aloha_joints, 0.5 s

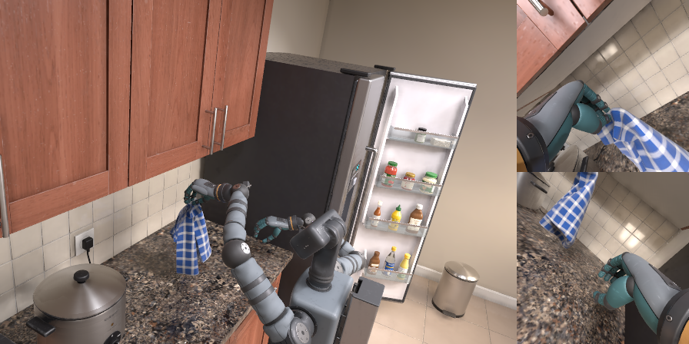R joints 132 113 -110 113 109 -49 -26, 408 -371 1037, 49 20 -85, 79 32 53, 31, tips 15 24 124, 21 70 125, 4 70 126, -12 71 122, -27 73 109. L joints 132 1 -95 63 65 -70 66, 580 -67 1271, 58 -2 -81, -81 4 -58, 0, tips 16 -34 124, 21 -50 125, 3 -48 126, -13 -48 122, -28 -49 109. Torso joints 672. Camera -118 1004 1886, 37 -86 -35, -89 -43 14
[2.297, 0.024, -1.650, 1.095, 1.127, -1.224, 1.146, 0.00, 0.016, -0.034, 0.124, 0.021, -0.050, 0.125, 0.003, -0.048, 0.126, -0.013, -0.048, 0.122, -0.028, -0.049, 0.109, 2.302, 1.973, -1.915, 1.974, 1.902, -0.858, -0.447, 0.32, 0.015, 0.024, 0.124, 0.021, 0.070, 0.125, 0.004, 0.070, 0.126, -0.012, 0.071, 0.122, -0.027, 0.073, 0.109, 0.672]

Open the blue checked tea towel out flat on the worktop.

[2.260, -0.160, -1.628, 0.874, 1.121, -1.140, 1.085, 0.00, 0.020, -0.072, 0.104, 0.018, -0.026, 0.113, 0.006, -0.036, 0.118, -0.012, -0.048, 0.122, -0.027, -0.049, 0.109, 2.302, 1.971, -1.912, 1.974, 1.902, -0.861, -0.442, 0.32, 0.015, 0.024, 0.124, 0.021, 0.070, 0.125, 0.004, 0.070, 0.125, -0.012, 0.071, 0.122, -0.027, 0.072, 0.109, 0.671]
